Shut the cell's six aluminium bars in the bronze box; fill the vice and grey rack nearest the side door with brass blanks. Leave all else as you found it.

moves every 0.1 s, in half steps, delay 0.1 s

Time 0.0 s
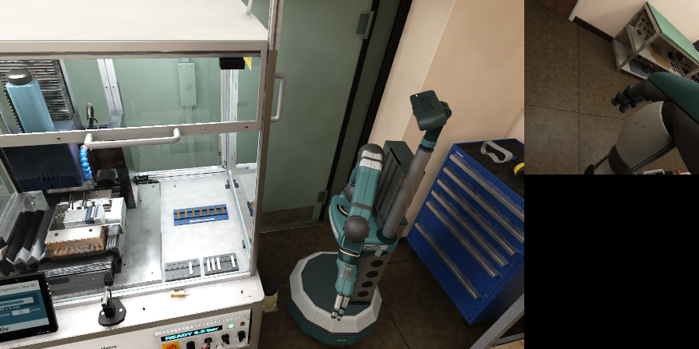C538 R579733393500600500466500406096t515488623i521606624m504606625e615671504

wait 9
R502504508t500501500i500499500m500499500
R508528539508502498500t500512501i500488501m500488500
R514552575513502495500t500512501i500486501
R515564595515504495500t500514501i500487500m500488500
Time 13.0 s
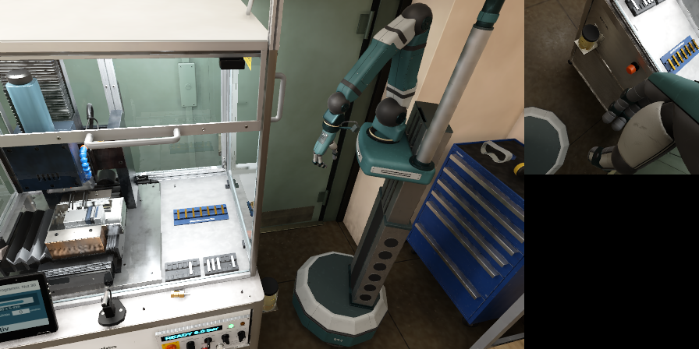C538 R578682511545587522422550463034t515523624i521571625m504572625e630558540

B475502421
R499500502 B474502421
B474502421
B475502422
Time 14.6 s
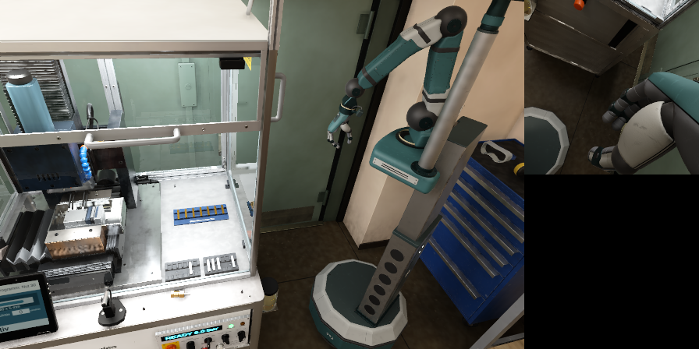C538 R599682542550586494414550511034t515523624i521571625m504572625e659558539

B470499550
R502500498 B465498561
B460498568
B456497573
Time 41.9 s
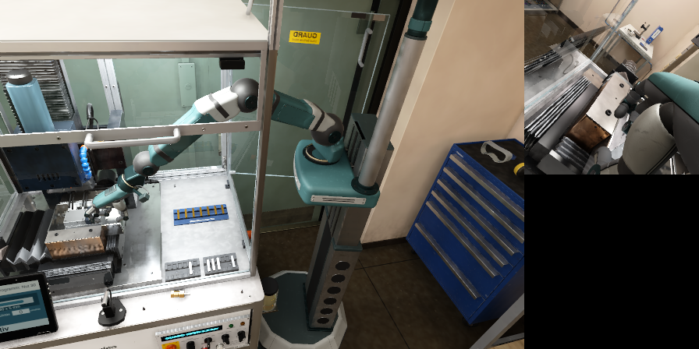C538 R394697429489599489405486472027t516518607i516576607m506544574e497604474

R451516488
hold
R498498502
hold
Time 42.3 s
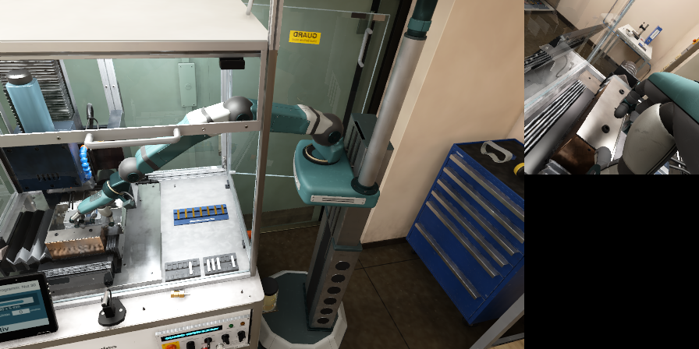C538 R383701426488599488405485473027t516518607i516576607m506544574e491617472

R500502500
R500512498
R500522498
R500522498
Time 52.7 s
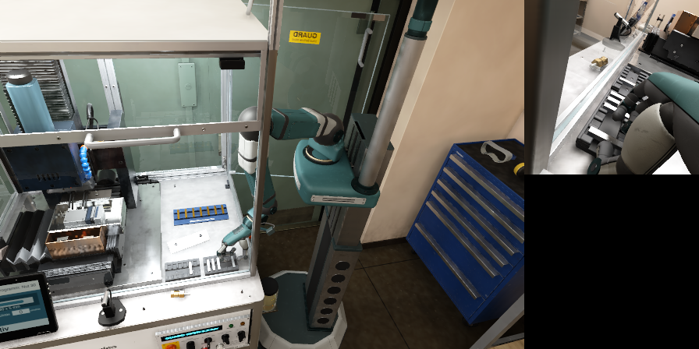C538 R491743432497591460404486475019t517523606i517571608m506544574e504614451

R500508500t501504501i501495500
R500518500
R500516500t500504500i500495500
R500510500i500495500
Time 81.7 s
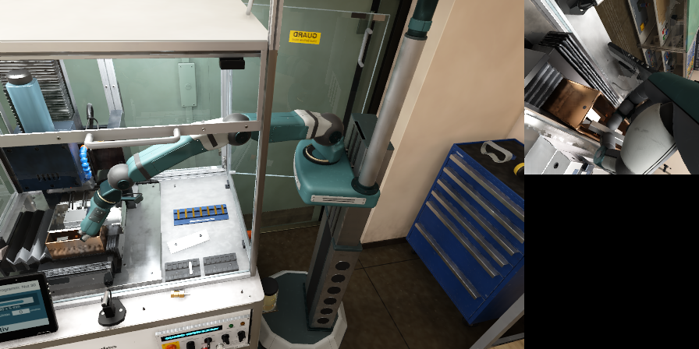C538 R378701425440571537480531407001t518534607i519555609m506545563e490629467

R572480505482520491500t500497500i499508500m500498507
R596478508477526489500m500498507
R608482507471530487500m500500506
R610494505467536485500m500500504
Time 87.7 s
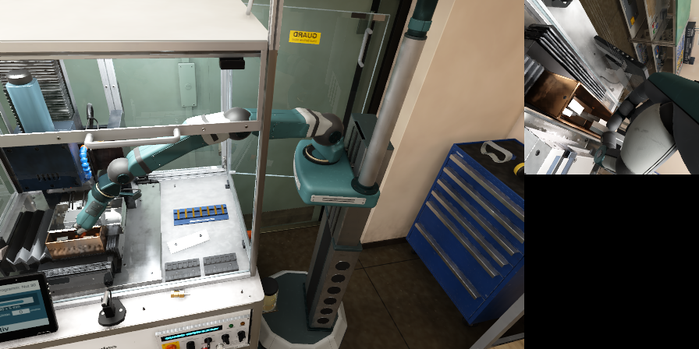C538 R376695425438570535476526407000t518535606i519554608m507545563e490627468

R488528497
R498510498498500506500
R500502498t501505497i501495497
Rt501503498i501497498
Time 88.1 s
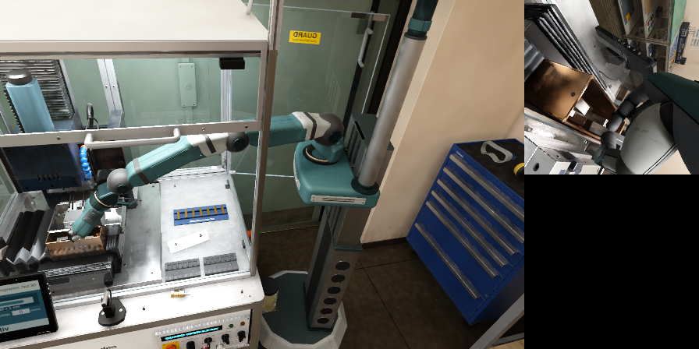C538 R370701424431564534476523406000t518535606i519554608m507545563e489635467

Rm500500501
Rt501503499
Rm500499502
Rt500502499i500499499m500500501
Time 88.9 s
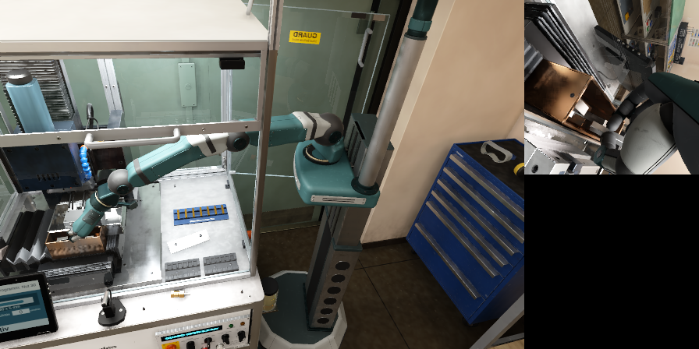C538 R370701424431564533476523406001t518534606i519555608m507545563e489635467

R513492517479524485500t500499500i499506500m500499503
R519490525469536479500t500502500i499504500m500500506
R521490527467540479500m500500506
R519490529467540479500m500500506
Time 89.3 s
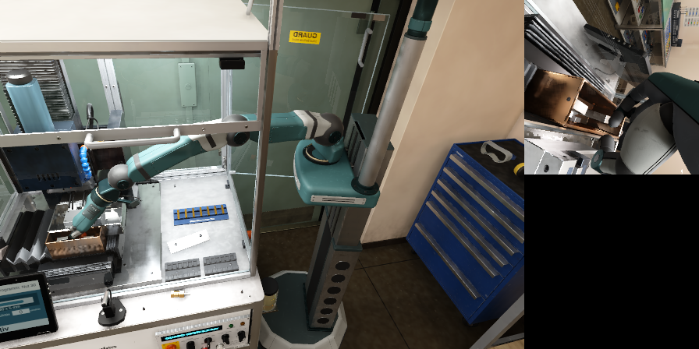C538 R373700427442574534463514408006t518531606i518561608m507544566e489629469

R519492529469540479500m500499505
R517492527469540481500m499500502
R513494527467542481500m499500502
R505498528467542483500m500500502
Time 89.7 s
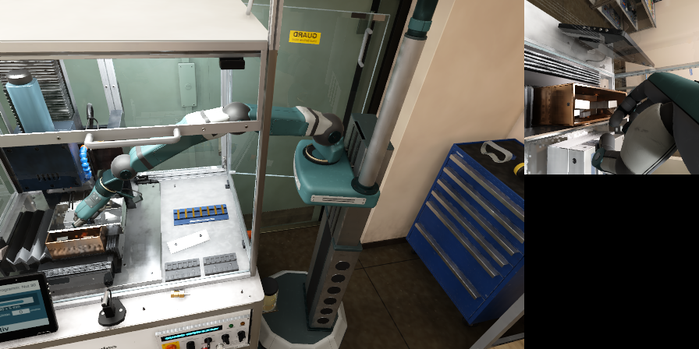C538 R378699432464589528439500421005t518532606i518562608m506544572e490621472

R497500528467542485500
R491504526467542487500m500500501
R487504527466542489500
R485506527466544491500
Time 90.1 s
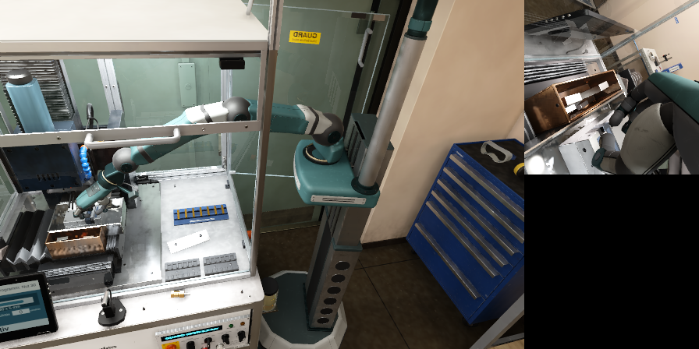C538 R378699437481597514417492445005t518532606i518562608m506543574e489619475

R485506527466542491500
R489504523474532493500
R495500512486516499500
R498500502496504500500
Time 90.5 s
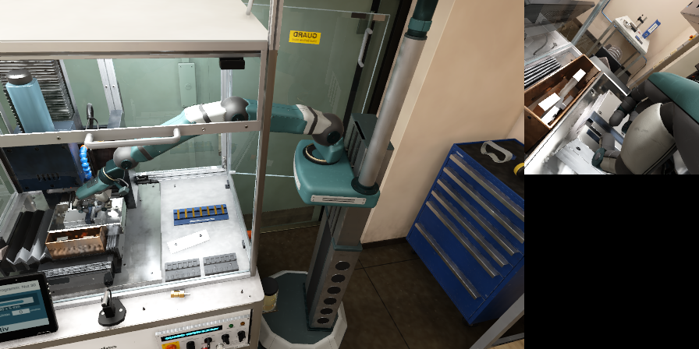C538 R376700442489599495404488474005t518532606i518562608m506543574e488621478

R500500500
hold
hold
R500498502
hold
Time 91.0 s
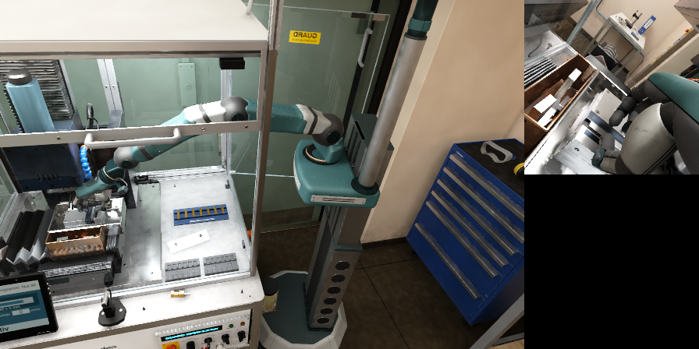C538 R376700442489599494404487477005t518532606i518562608m506543574e488620479

R502500500
hold
R500500500
hold
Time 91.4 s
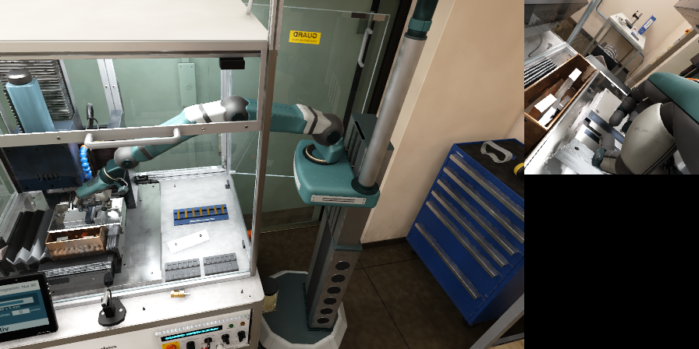C538 R376700442488599494404487476005t518532606i518562608m506543574e488620479

Ri500499500
R500506500t500503499i501497499m500500499
R500510500t500501500i500499500m500501500
R500512500t500503499i500497499m500500499
R500510500t500500501i499500500m500500501
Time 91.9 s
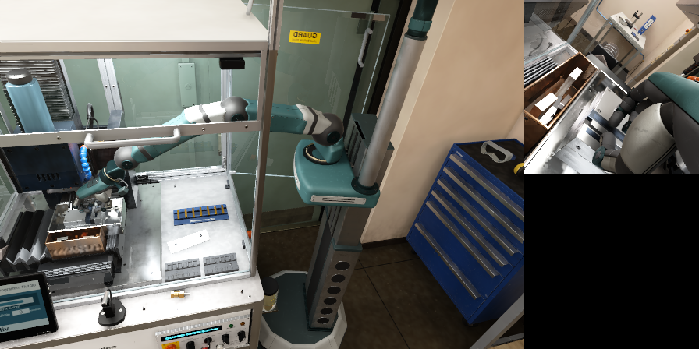C538 R376701442489599494404487476003t518534606i518560608m506544574e488621478

R500508500
Ri500501500
hold
Rt499498501
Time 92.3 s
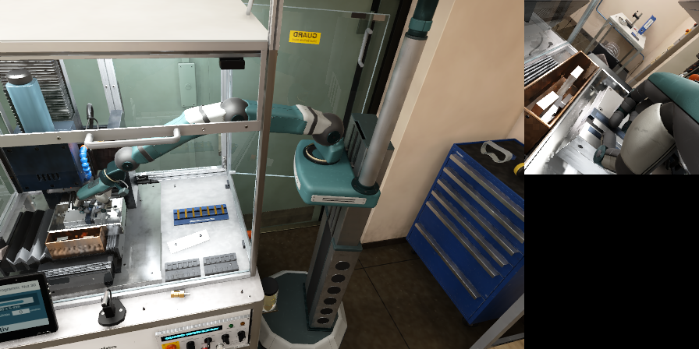C538 R376702442488599494404487476002t518535606i518560608m506543574e488622478

hold
Rt499497501
R500506502t500503501i501495500
Ri500495500
Ri500495500
Rt500499501
Rt500499499i500498498m500500499
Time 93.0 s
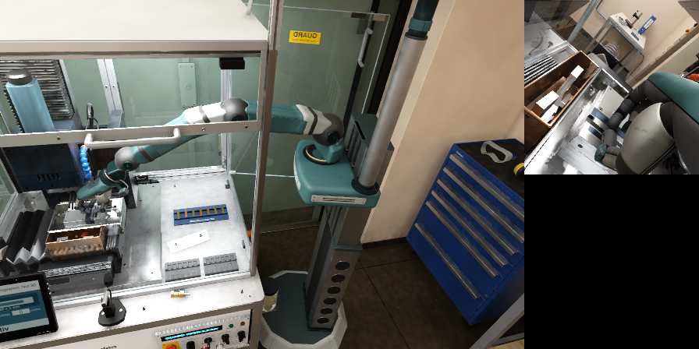C538 R376702442488599494404487476000t518537606i518557608m506543574e488622478

Rt500502498i501495497m500500497
Rt500505497i501494496
R500500500m500500497
R500496502i501493497m500500497
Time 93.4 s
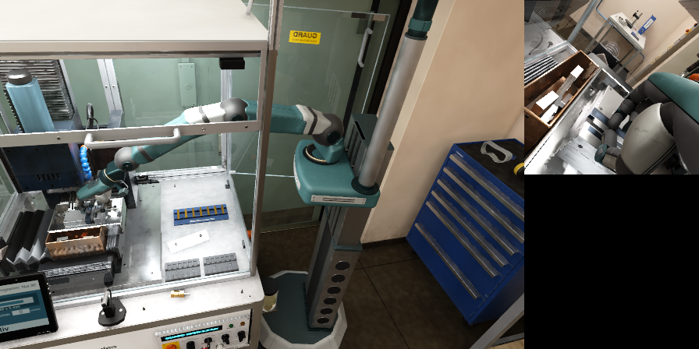C538 R376702442488599494404487476000t518537605i519556607m506544572e488622478

R500490500t501506498m500500497
R504486496502496502500t501506497m500500497
R515484483514482505500
R525484473526466509500t501508496m500500497
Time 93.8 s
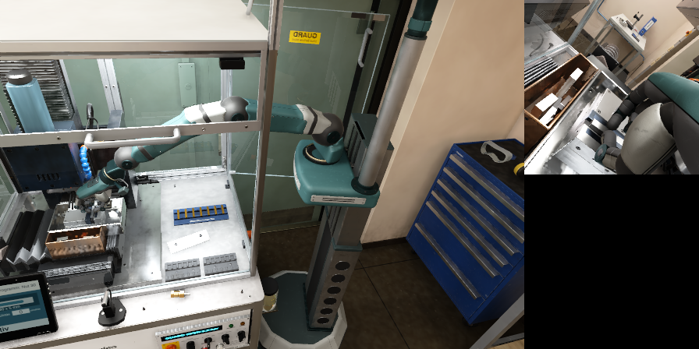C538 R376700442488599495404487474000t518536606i519555608m506544568e488620478

R523486469532458509500
R517488473534458509500m500500497
R509488476534458509500
R507488478534458509500
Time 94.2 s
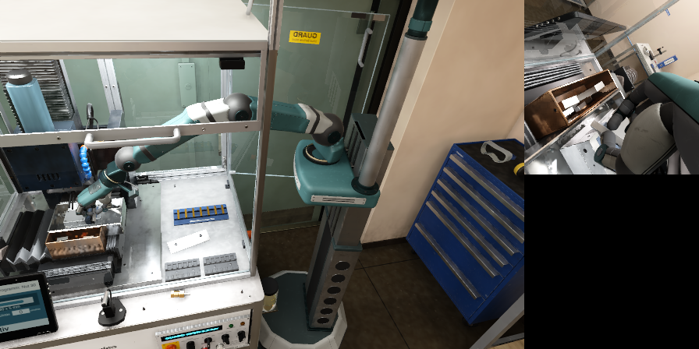C538 R380697437479597514418491444000t518536607i519555607m506544565e490616475

R507490478534458511500m500501498
R507490478534458511500
R505494480534458511500
R503498482532458511500
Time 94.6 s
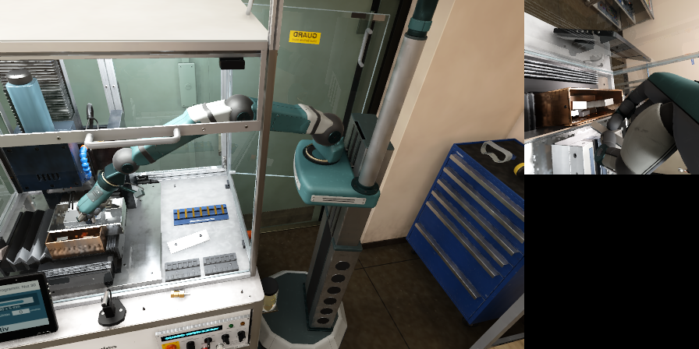C538 R381695433465589529440503420000t518536607i519555608m506545563e491616472

R503500482532458511500
R503500486532458511500
R503500488534458511500
R503502488532458511500
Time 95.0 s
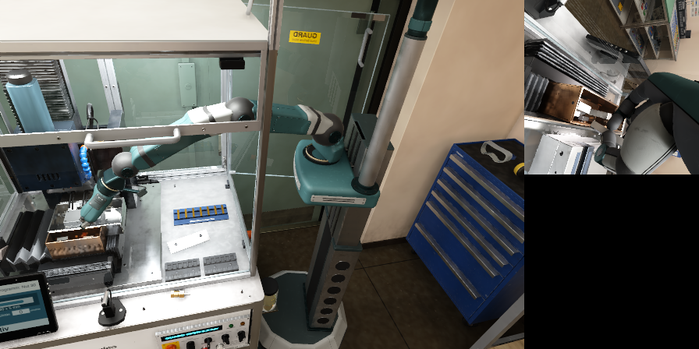C538 R381694430450579536463518409000t518536607i519555608m506545562e492617470

R501508484532458511500
R497518486530462509500
R489532488518476505500
R484542493506492504500
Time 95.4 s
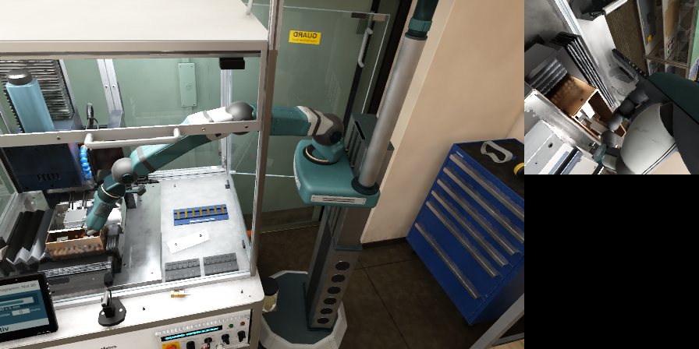C538 R380697426432564535491540409000t518536607i519555608m506545562e492620468

R488530499502498502500
hold
hold
R500500500t500506496i501496498
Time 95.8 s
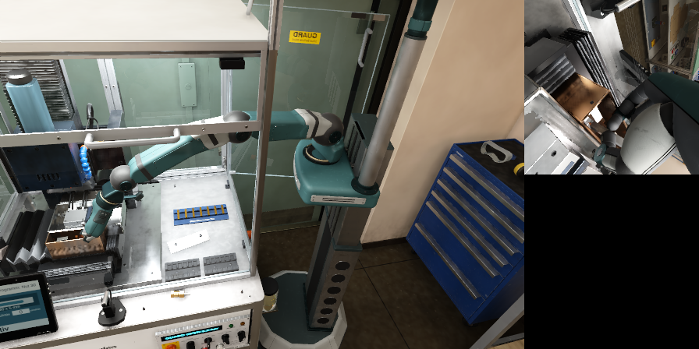C538 R378701426431563535492541409000t518536607i519555608m506545562e491627467

R498498500t500502499i500498500
R500496500t500499500i500501500
R506492504498502500500t500496500i499503499
R535486517492510496500t500494500i499506499
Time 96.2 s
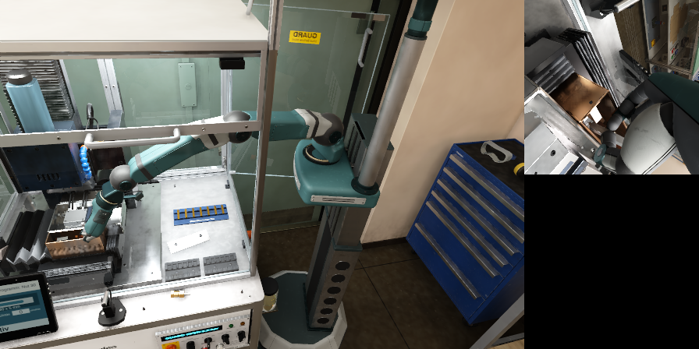C538 R378701426431563535492541409000t518536606i519555608m506545562e491627467

R567480529486518495500t499484500i498517500m500499505
R592478540482524491500t498485500i498518500m500499506
R608482545477530489500m500501507
R614498551474534489500m500500506
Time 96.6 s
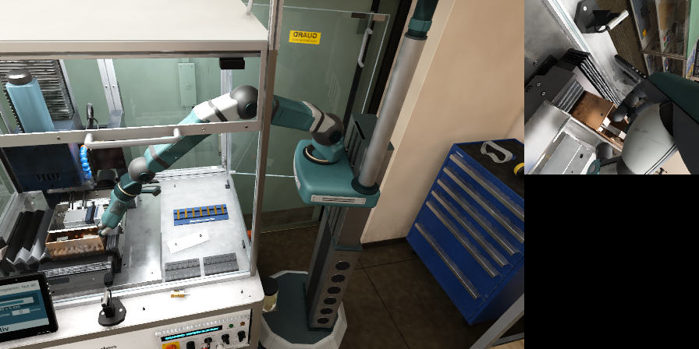C538 R393697432439570537480531407023t516520606i517573607m506544568e496607470

R617524555470538489500m500500505
R615548557467542487500
R609566555465544487500m500500502
R602574554466542489500
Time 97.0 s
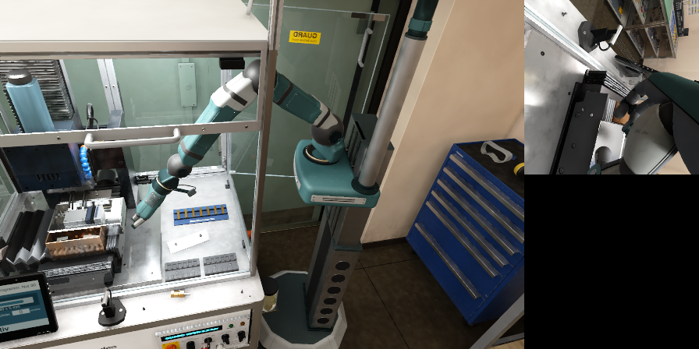C538 R419704443455583534456512411027t516518606i516576607m506544573e506590475

R600576552466542489500
R602576554466542489500
R602574552466540491500
R600576552466540493500
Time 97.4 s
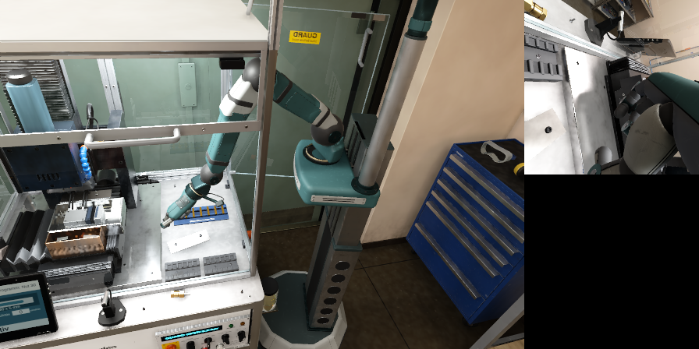C538 R441720454470593522431495428027t516518606i516576607m506544574e505589477

R596578550466540493500
R578578543472532493500
R547580526484520495500
R521566513494508498500
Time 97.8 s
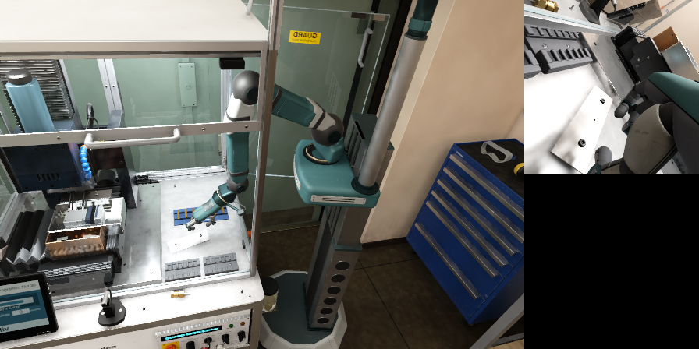C538 R460737463478597508414485451027t516518606i516576607m506544574e498599477

R506534506498502500500
R500508502
hold
hold
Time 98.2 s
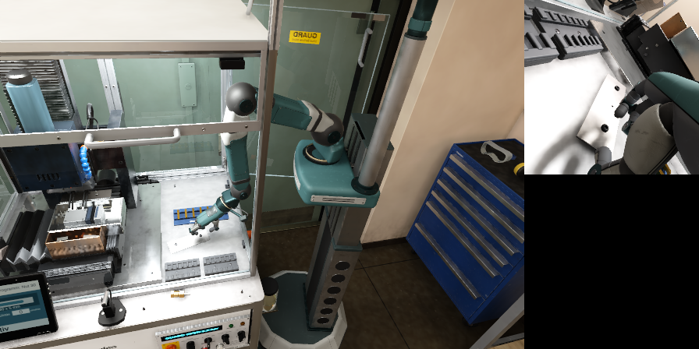C538 R461744464479597506413484453027t516518606i516576607m506544574e493608476

R498512500502498500500
R500524500504496502500
R500522500
R500514500
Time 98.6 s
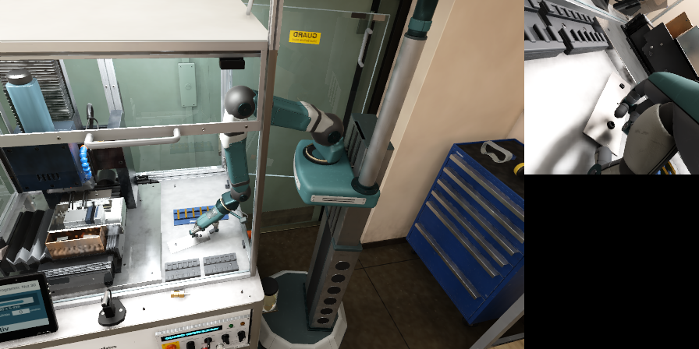C538 R461747464478597508414484451027t516518606i516576607m506544574e492611476

R502508500
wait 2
Ri500499501
Rt501504500i500496501
hold
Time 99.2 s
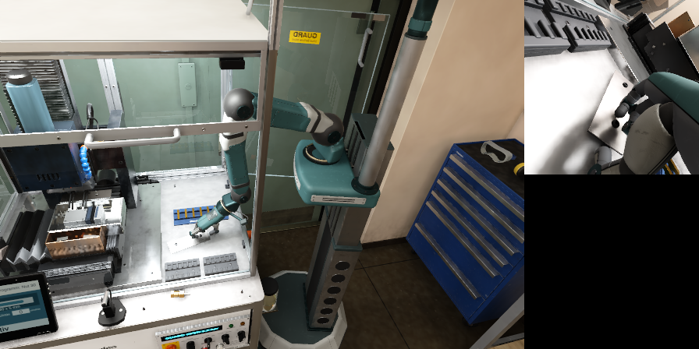C538 R461748464477597507414484451027t516518606i516576607m506544574e492613476

Rt501504500i501495501
Ri500495501
Rt500502500
R500504504i500495500
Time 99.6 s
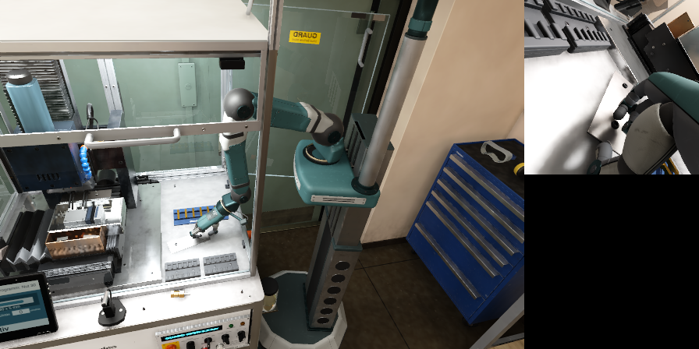C538 R461748463477597507414484451021t517522606i517572607m506544574e492612476

Rt499496500
Ri501495501
Rt500503499i500499500
R502504502t501510498i501495498m500500497
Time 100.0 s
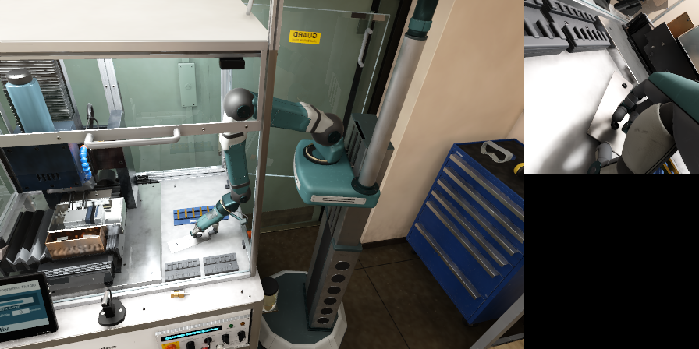C538 R461748464477597507414484451021t516521606i517569607m506544574e492612476

Rt501514496i501491496
Ri502489496m500500497
R500502500t502512497i502488496m500500497
Rm500500497
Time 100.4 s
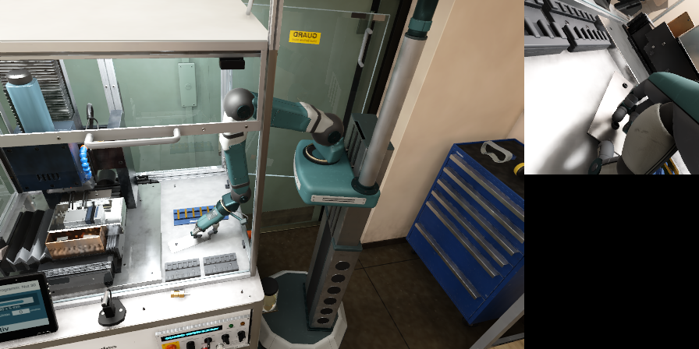C538 R461748464477597508414484451017t516524605i517568607m506544571e492612476

R500500500m500500497
Rt501511497i502487495m500500497
R498498500
Rm500500497
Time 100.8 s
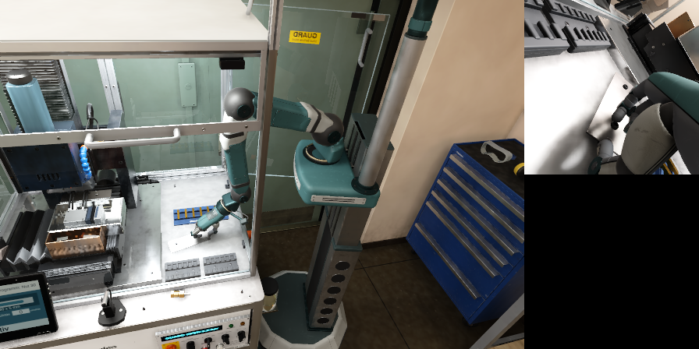C538 R461747464478597508414484451017t517525606i517568608m507544567e492612476

R500498500
R500496500t500509497i502489494m500500497
R500496500t500505498i502493496m500501498
R500494500t500503499i501494497
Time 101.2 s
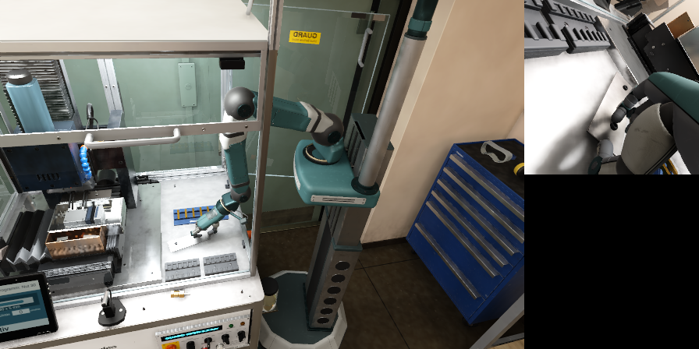C538 R461747464478597508414484451016t517525606i517568608m507544564e492611476

R500492500
R500488500
R500486502
R500484502
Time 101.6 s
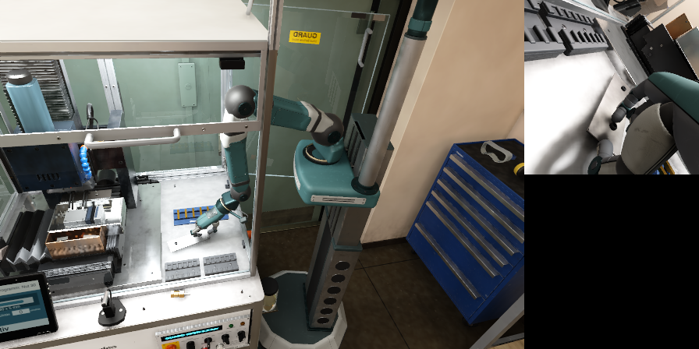C538 R461745464478597508414484451017t517525606i517568608m507545563e493610476

R500484500
hold
hold
hold
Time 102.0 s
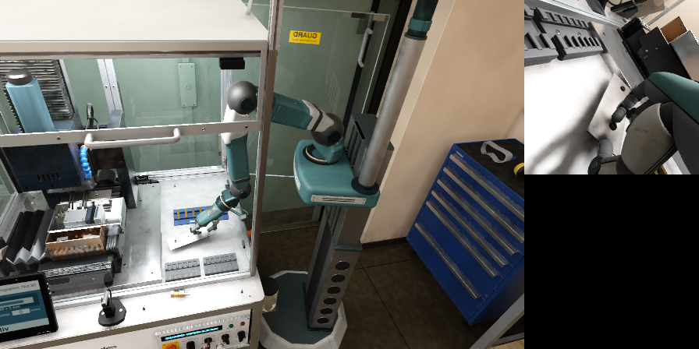C538 R461743464478597508414484451017t517525606i517568608m507545563e494607476

hold
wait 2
R502498498
hold
hold
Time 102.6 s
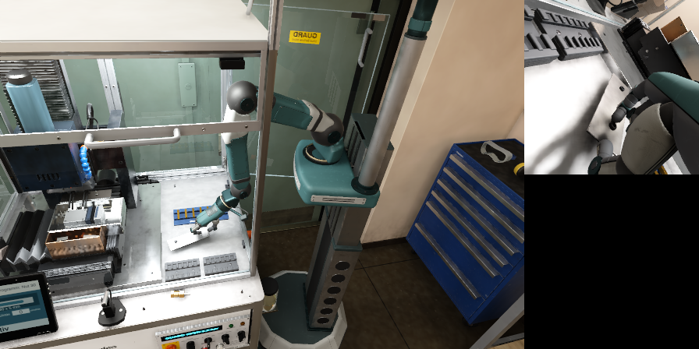C538 R461742463478597508414484451017t517525606i517568608m507545563e494607476

hold
R494472494498502500500t498503499i501493496
R488440491496504498500
R477416483492506498500
R471406477490506498500
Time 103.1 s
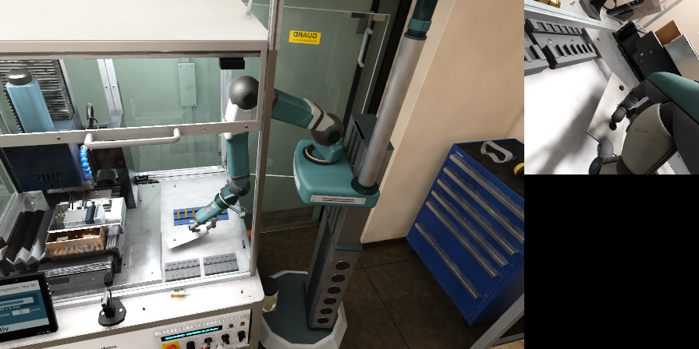C538 R460737462479597506414484452017t516525607i517568608m507545563e497601477

R467402475490508498500t500505498i502491495
R465402474490508496500t500507498i502490495
R459406472488508497500t500508497i502489494
R451412468488508499500t500509497i502488494
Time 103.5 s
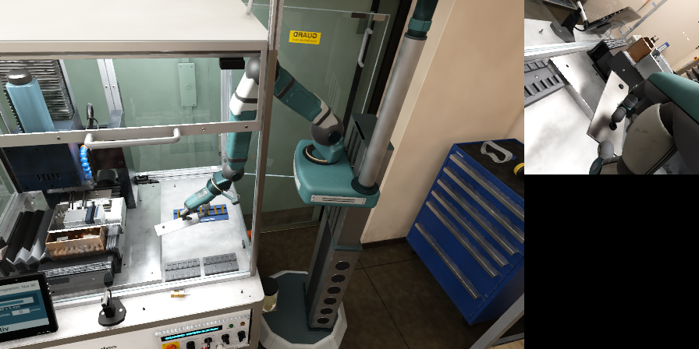C538 R453716457481598500411483458017t516525607i517568608m507545563e509584480

R436428465488508499500t501511496i503487493
R424444461488508499500
R412462458490508496500
R406478458490508496500
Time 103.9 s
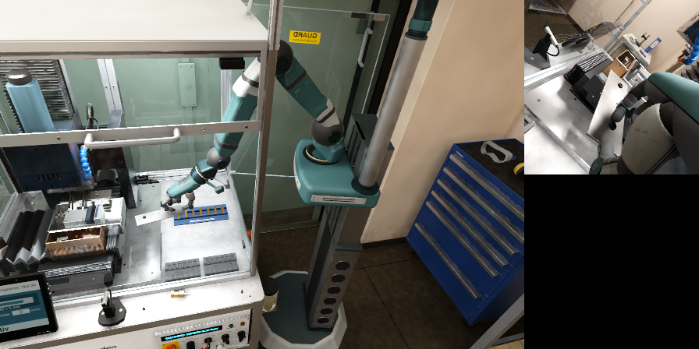C538 R440701449482598493408481466017t516525607i518568608m507545563e516578482

R404490456490508498500
R404494456490508500500
R404496456490506500500
R404496456492506498500
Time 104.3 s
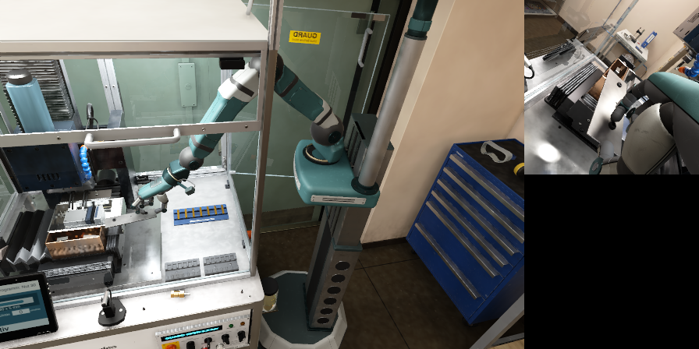C538 R420698440484598487406481472017t516525607i519568608m507545563e509585479

R404496456492508498500
R404498458490508500500
R412502466494506500500
R423504473496504500500
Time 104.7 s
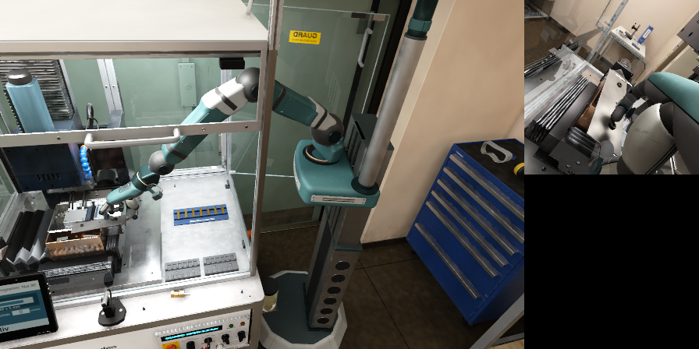C538 R400697430486597482404482479017t516525607i519568608m507545563e500598475

R433508479498502500500
R445510486500500500500
R468508493
hold
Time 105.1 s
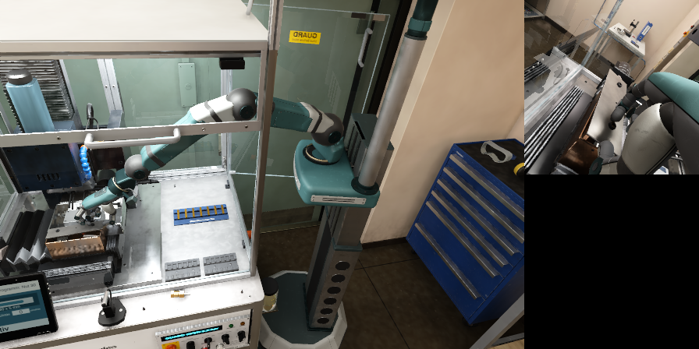C538 R387698425487597481403484481017t516525607i519568608m507545563e493612472

hold
hold
hold
hold
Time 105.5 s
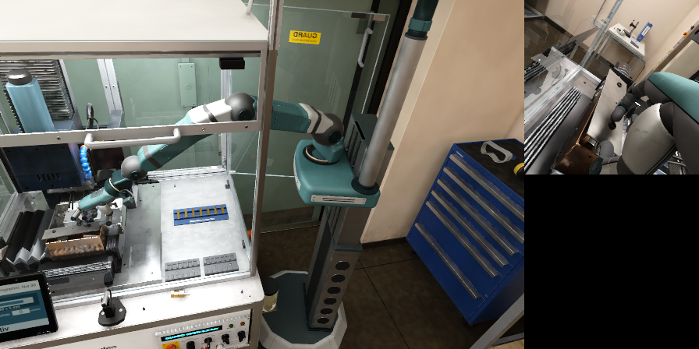C538 R384698425487597482403483480017t516525607i519568608m507545563e492614472

R498500502
hold
hold
hold
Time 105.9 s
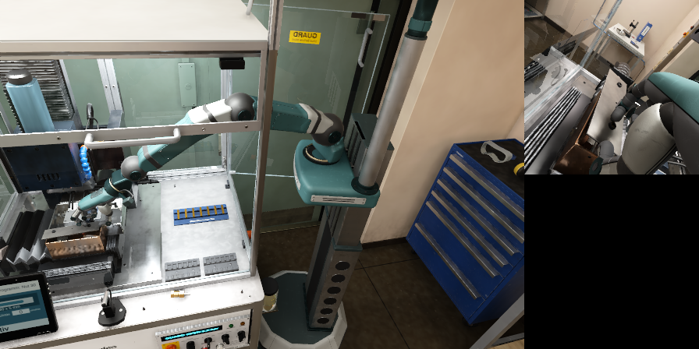C538 R384699425487597482403483480017t516525607i519568608m507545563e492615472

R500508502492510494500t502511497i501487493
R500514502485516489500
R500516502490512490500
R500514500
